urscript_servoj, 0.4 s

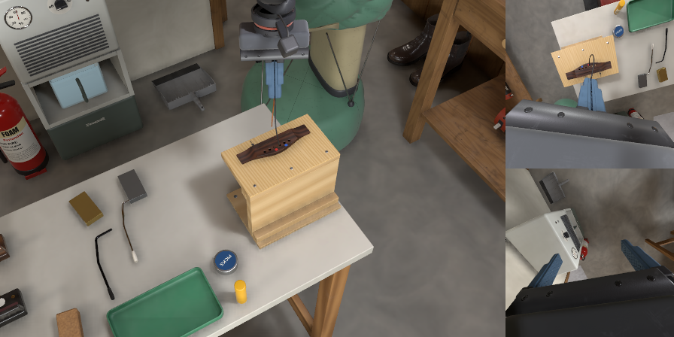R joints 118 21 -82 79 -67 111 -116, 767 2 1139, 0 0 -100, 0 100 0, 110. L joints 20 130 -12 84 117 -97 -125, 475 842 1172, 6 19 -98, 94 -34 -1, 0. Torso joints 362. Camera 726 1457 1867, -18 -55 -81, -93 36 -3
servoj([2.0559, 0.3646, -1.4362, 1.3721, -1.1650, 1.9402, -2.0262]) # right
rq_move(0) # right
servoj([0.3412, 2.2696, -0.2170, 1.4694, 2.0404, -1.6888, -2.1748]) # left
rq_move(254) # left
set_torso([0.362])

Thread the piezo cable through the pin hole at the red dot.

servoj([0.3924, 2.2923, -0.2432, 1.5584, 2.0174, -1.6458, -2.1250]) # left
rq_move(255) # left
